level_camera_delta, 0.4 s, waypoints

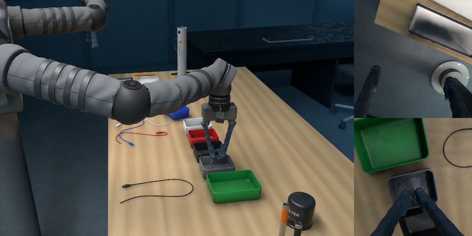R 122 589 1003, 0 100 -7, -100 -1 -9, 10. L -415 430 1799, 0 100 0, 38 0 -92, 124. Camera 656, 0 42 91, 100 1 0

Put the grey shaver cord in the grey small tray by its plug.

R496532497500500499499 L500500500500500500500
